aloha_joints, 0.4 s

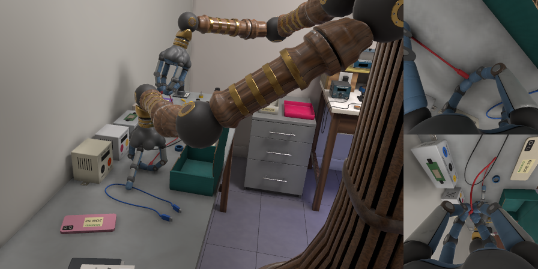R joints 72 68 -91 109 80 -72 -93, 673 -305 1027, 22 39 -89, -63 76 18, 7, tips 0 -12 178, 12 5 178, -4 14 178, -14 -6 178. L joints 13 52 -84 74 52 -84 53, 671 -60 799, 0 -1 -100, -99 13 0, 0, tips 0 9 162, 146 0 157, 0 -9 162, -146 0 157. Torso joints 441. Base. Camera 330 1024 1465, 13 -90 -42, -99 -16 5
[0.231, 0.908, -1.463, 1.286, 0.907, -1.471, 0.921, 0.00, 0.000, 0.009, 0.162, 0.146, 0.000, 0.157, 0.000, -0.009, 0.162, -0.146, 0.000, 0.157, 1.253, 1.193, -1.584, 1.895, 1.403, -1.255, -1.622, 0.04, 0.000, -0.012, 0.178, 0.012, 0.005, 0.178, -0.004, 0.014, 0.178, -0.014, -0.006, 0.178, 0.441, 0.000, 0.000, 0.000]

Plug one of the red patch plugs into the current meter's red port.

[0.229, 0.906, -1.464, 1.282, 0.907, -1.468, 0.920, 0.00, 0.000, 0.005, 0.160, 0.141, 0.000, 0.161, 0.000, -0.003, 0.159, -0.141, 0.000, 0.162, 1.253, 1.194, -1.584, 1.895, 1.403, -1.256, -1.622, 0.00, 0.000, 0.008, 0.165, -0.019, 0.000, 0.156, 0.000, -0.016, 0.157, 0.018, 0.000, 0.156, 0.441, 0.000, 0.000, 0.000]
